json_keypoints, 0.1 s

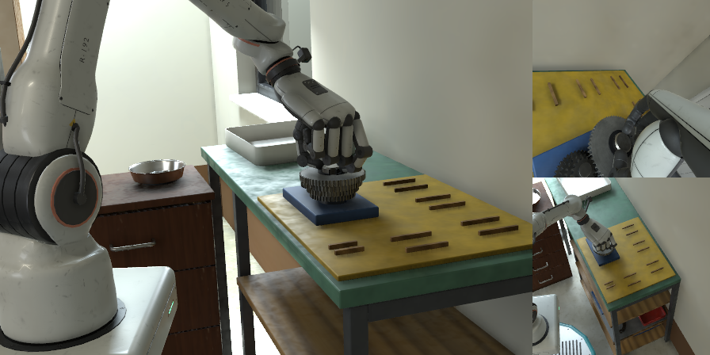R 447 383 77, 2 4 -100, 77 -63 -1, 15, tips 22 40 150, 25 92 151, 9 61 98, -14 57 88, -30 57 79. Camera 376 -821 399, -4 97 -26, 100 3 -5
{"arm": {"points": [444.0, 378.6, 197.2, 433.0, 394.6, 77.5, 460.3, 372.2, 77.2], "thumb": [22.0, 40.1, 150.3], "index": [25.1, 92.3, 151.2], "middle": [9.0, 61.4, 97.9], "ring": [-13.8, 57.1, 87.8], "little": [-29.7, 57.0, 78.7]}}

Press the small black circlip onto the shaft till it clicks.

{"arm": {"points": [444.2, 379.0, 181.3, 436.9, 388.1, 61.4, 453.0, 374.9, 61.2], "thumb": [23.0, 44.1, 150.3], "index": [25.1, 89.3, 151.2], "middle": [9.0, 61.4, 98.9], "ring": [-13.8, 57.1, 88.8], "little": [-29.8, 56.9, 79.7]}}
